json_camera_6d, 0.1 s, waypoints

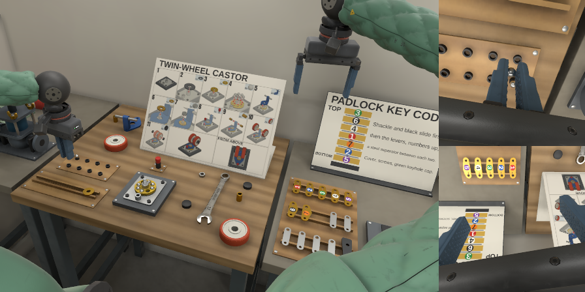R 247 -135 844, -6 83 55, -100 -9 3, 110. L -443 23 1014, -6 83 56, -92 -25 28, 11. Base. Camera 665, 6 -83 -56
{"right": {"position": [0.247, -0.135, 0.844], "rotation": [-0.077, 0.550, -0.831, -0.995, -0.091, 0.032], "gripper": 0.110}, "left": {"position": [-0.443, 0.023, 1.014], "rotation": [-0.377, 0.498, -0.781, -0.925, -0.254, 0.284], "gripper": 0.011}, "base": [0.000, 0.000, 0.000]}

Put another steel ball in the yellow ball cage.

{"right": {"position": [0.247, -0.135, 0.844], "rotation": [-0.077, 0.551, -0.831, -0.995, -0.091, 0.032], "gripper": 0.110}, "left": {"position": [-0.397, 0.015, 0.987], "rotation": [-0.264, 0.524, -0.809, -0.963, -0.193, 0.189], "gripper": 0.009}, "base": [0.000, 0.000, 0.001]}
